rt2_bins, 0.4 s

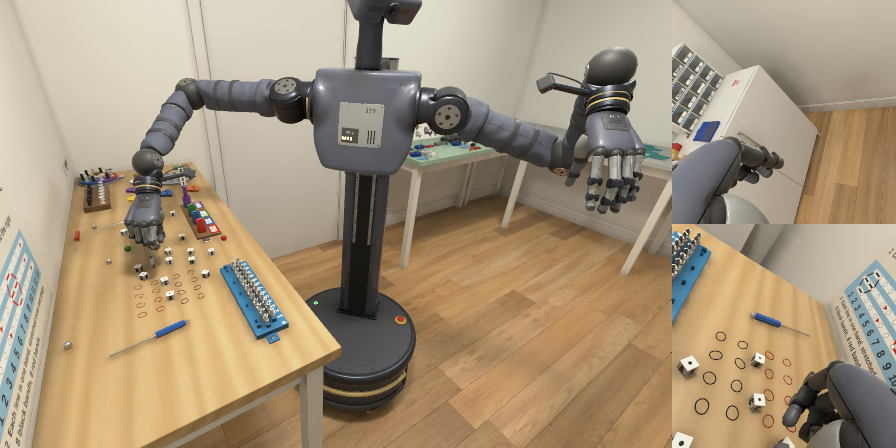R 448 -447 73, 6 3 -100, 89 44 7, 6, tips 17 32 106, 18 62 108, 6 44 74, -10 40 66, -22 39 59. L 390 459 320, 0 0 -100, -100 0 0, 96, tips 15 12 123, 21 -106 124, 4 -106 125, -13 -107 122, -28 -104 102. Base. Camera 1032 164 530, -86 -21 -47, -25 97 3

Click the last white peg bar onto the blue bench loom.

0 114 103 127 128 128 69 238 128 128 128 128 128 128 128 128 128 128 128 128 128 128 128 128 128 128 128 128 128 0 128 128 128 128 128 128 128 128 128 128 128 128 128 128 128 128 128 128
